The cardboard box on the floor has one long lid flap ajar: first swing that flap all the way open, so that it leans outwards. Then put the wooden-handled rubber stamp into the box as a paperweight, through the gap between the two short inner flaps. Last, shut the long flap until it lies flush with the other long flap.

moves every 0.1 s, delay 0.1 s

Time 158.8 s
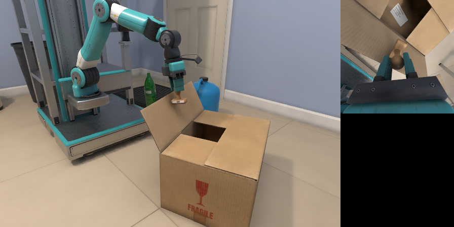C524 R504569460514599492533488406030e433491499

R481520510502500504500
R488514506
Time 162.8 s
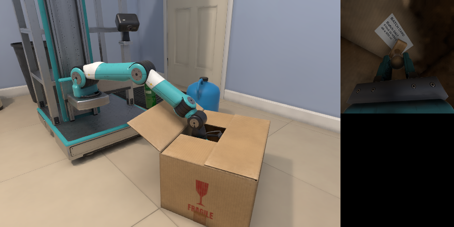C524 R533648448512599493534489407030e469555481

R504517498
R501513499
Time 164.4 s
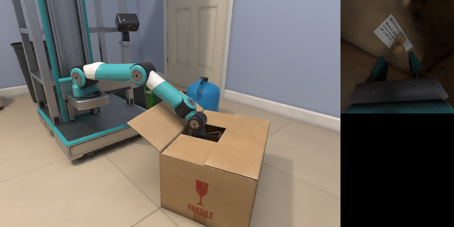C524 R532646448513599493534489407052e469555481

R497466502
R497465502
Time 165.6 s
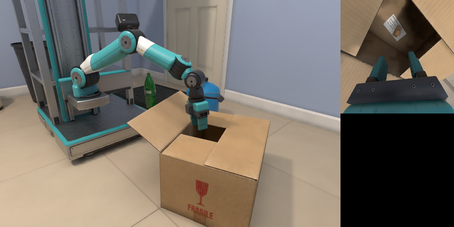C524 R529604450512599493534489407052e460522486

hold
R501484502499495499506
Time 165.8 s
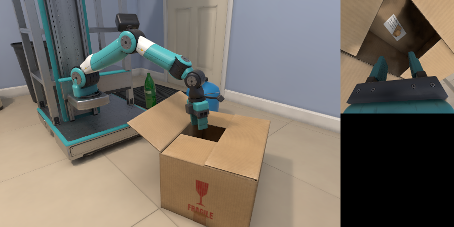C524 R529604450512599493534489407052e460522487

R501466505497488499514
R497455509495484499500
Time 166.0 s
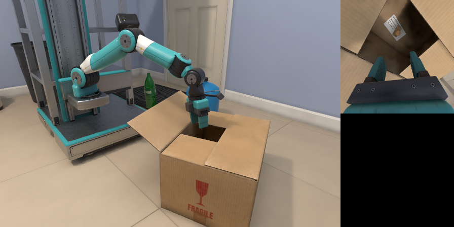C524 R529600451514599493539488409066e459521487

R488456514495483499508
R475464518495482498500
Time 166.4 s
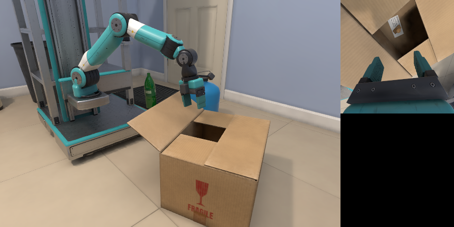C524 R522583458518598489560480423082e450506494

R455492524494482499509
R454495524494482499500
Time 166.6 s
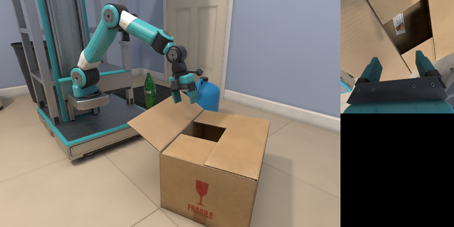C524 R512581463521597487570476433091e442498498

R457498523495483499503
R465505519497486499500
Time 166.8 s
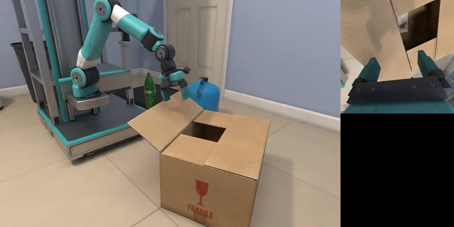C524 R503580468524596486578472444094e434491502

R474514513498490500500
R489528505
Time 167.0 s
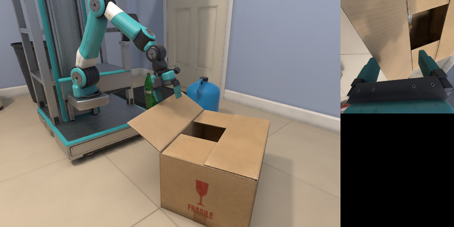C524 R496582472526596486583470452094e427487505

R500537500
R505534498500500500500
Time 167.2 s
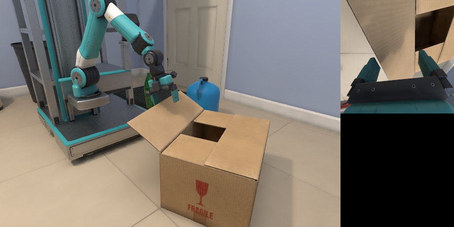C524 R495588473526596486584471454094e428487505

R505522497
R503511498
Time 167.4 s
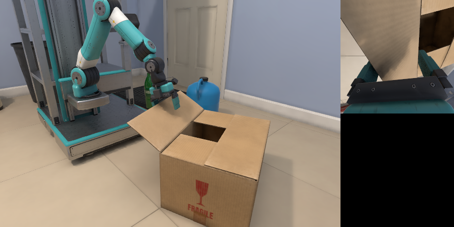C524 R496595472526596486584470454094e433490502

hold
R500500500
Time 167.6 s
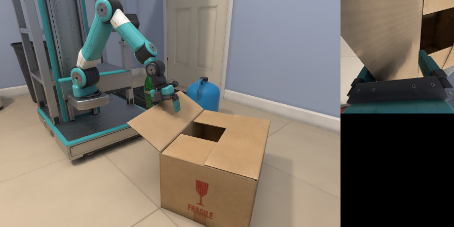C524 R496597472526596486584470454094e435492501

hold
R500498500
R504490498
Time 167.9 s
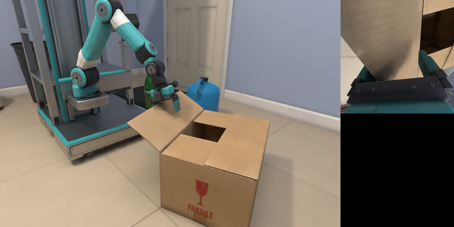C524 R496597472526596486584470454094e435492501

R508481496
R513474493
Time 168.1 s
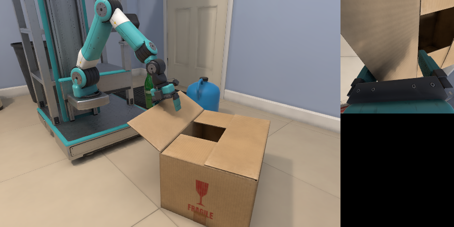C524 R497594471526596486584470454094e435491502

R517471491
R525469487
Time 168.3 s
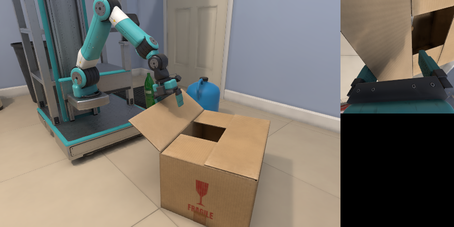C524 R500588470526596486584470454094e433490502

R533467483
R539471480499500499500
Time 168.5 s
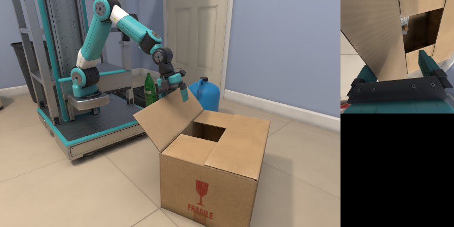C524 R506581466526596486584471454094e433491502

R544476478498500497500
R548484476498500495500
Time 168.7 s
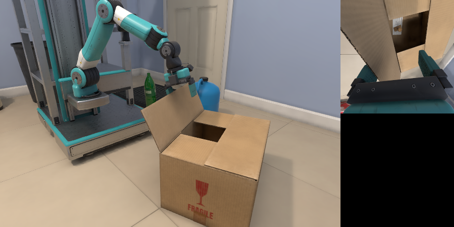C524 R514575462527595485584469454094e436493500

R548493475497500494500
R548504475497500494500
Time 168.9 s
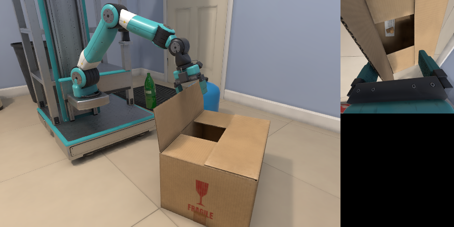C524 R524572456530594484582466455094e442497498

R548513476497500494500
R545524477497500494500
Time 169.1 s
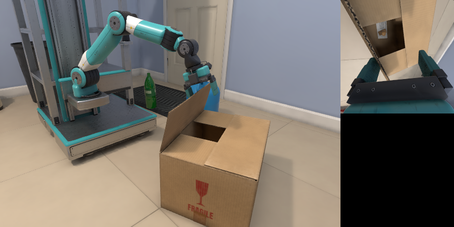C524 R535573451534592482581462456094e448504494

R539532480497500494500
R531539484497500494500
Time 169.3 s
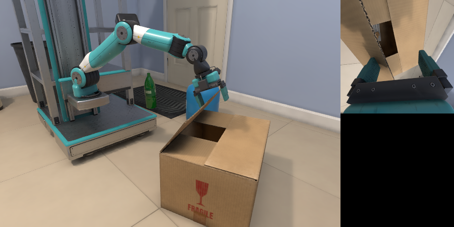C524 R544579446537591480580458456094e455513491

R524541488497500494500
R516538492497500495500
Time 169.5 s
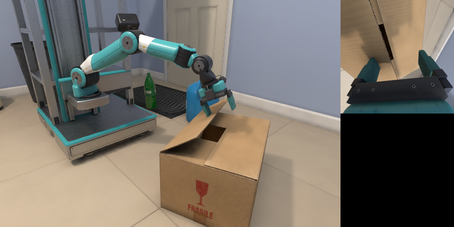C524 R550587443540589478578454457094e461523488

R509534495498500496500
R504525498498500497500
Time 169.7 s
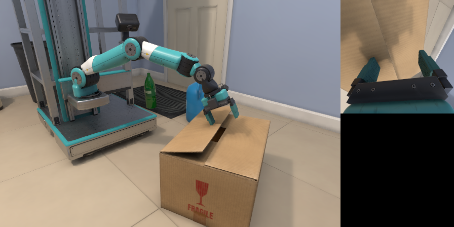C524 R553595441543587477577451458094e464529487

R501518499499500498500
R501509500
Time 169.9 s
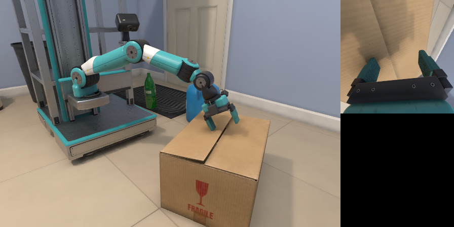C524 R553600441545586476576449459094e465531486

hold
hold
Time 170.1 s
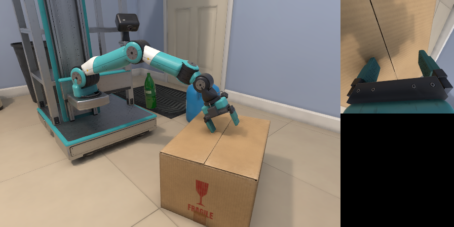C524 R553601441545586476575449459094e465532486

R493489504
R486475507
R482462509
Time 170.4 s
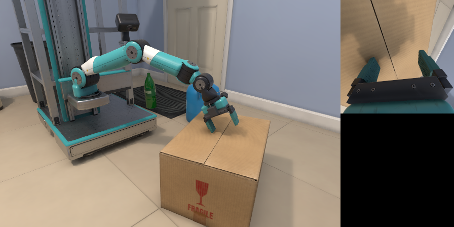C524 R552600441545586476576449459094e464530486

R479460511
R478458512
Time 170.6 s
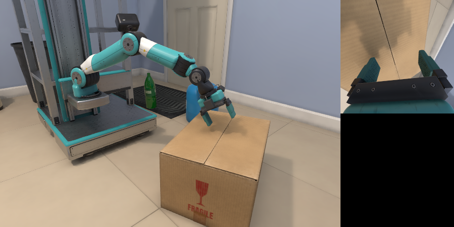C524 R548592443545586476575449459094e460522488

R479462511500500500500
R484470508
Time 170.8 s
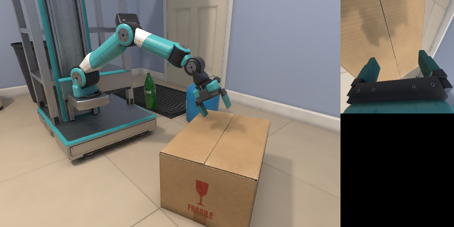C524 R544583446546586475575448459094e455513491

R489479506
R494488503
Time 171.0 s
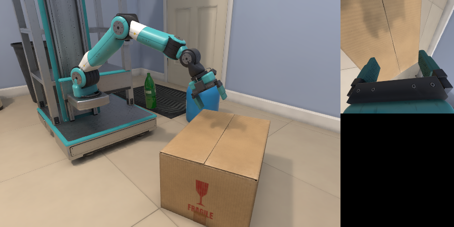C524 R540576448546585475575448459094e451508493

hold
hold
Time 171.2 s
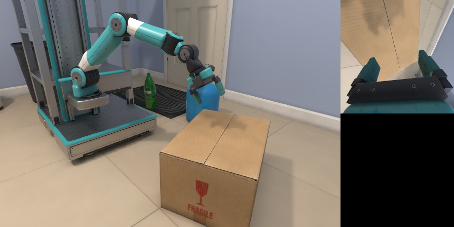C524 R539573449546586475575448459094e450505494

hold
hold
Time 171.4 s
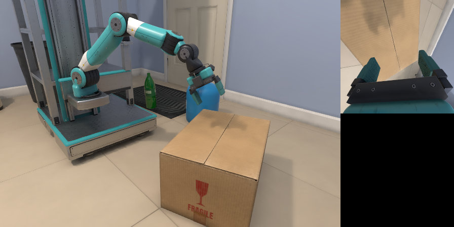C524 R539573449545586475575448459094e450505494

hold
hold
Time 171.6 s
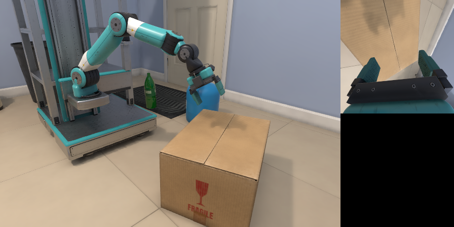C524 R539573449545586475575448459094e450506494

hold
hold
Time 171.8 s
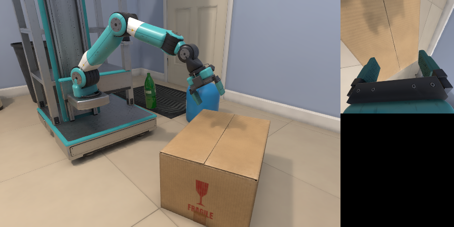C524 R539573449545586476575448459094e450506494

hold
hold
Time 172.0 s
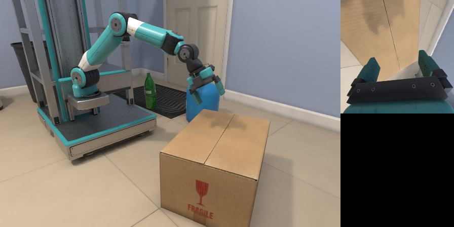C524 R539573449545586476575448459094e450506494

done
